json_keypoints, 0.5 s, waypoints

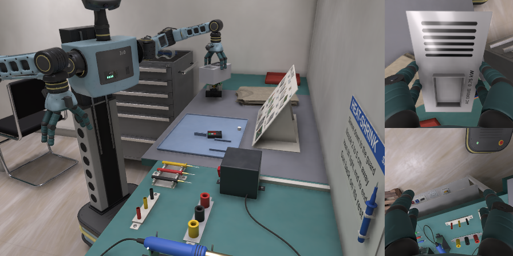R 379 -424 219, 0 0 -100, 0 100 0, 112, tips 19 -66 131, 19 66 131, -19 66 131, -19 -66 131. L 261 597 215, 0 -1 -100, -100 2 0, 95, tips 19 56 132, 19 -56 132, -19 -56 132, -19 56 132. Base. Camera 1188 -839 602, -55 72 -42, 80 60 -2
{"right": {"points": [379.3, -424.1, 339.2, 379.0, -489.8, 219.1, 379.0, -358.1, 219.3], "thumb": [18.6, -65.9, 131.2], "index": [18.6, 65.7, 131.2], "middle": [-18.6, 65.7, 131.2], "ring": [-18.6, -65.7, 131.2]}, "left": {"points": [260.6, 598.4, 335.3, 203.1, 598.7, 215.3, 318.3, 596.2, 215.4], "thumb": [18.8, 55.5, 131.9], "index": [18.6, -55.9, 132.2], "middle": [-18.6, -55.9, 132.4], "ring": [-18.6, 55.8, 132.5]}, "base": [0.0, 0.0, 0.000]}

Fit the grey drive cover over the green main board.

{"right": {"points": [378.9, -423.8, 339.4, 378.8, -489.5, 219.4, 378.8, -357.8, 219.5]}, "left": {"points": [176.8, 721.4, 337.1, 133.0, 695.9, 217.4, 220.0, 745.5, 216.9], "thumb": [18.7, 20.3, 131.1], "index": [18.6, -0.9, 125.2], "middle": [-18.6, -0.8, 126.1], "ring": [-18.6, 0.1, 125.4]}, "base": [0.2, 0.1, 0.000]}
